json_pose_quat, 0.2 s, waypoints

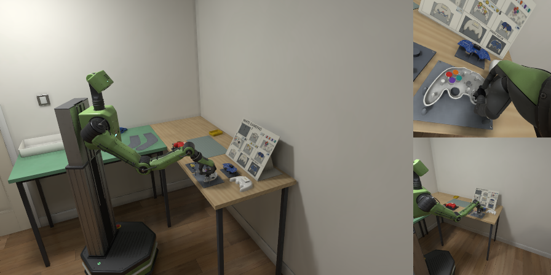R 680 -71 40, 1 1 -100, 98 22 1, 9, tips 18 30 106, 18 63 108, 6 43 69, -10 41 60. Base. Camera 779 -1533 892, -6 92 -38, 100 5 -4
{"arm": {"position": [0.680, -0.071, 0.040], "rotation": [0.000, 0.626, 0.780, 0.004], "gripper": 0.009, "thumb": [0.018, 0.030, 0.106], "index": [0.018, 0.063, 0.108], "middle": [0.006, 0.043, 0.069], "ring": [-0.010, 0.041, 0.060]}, "base": [0.000, 0.000, 0.000]}

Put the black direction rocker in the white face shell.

{"arm": {"position": [0.679, -0.071, 0.038], "rotation": [-0.001, 0.628, 0.778, 0.007], "gripper": 0.005, "thumb": [0.018, 0.031, 0.105], "index": [0.018, 0.060, 0.107]}}
